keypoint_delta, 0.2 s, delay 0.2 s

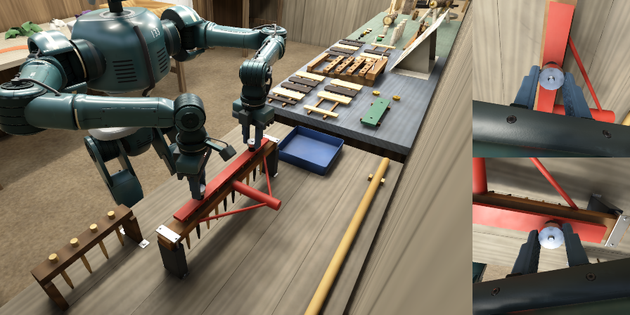R -93 503 528, 1 100 0, -20 0 -98, 30. L 43 501 724, 0 100 1, 77 1 -64, 31. Base. Camera 702, 0 61 79, 100 1 0

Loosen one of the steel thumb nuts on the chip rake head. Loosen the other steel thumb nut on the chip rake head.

R499500501527500498472501499 L500500500489499471513499526 B500500500
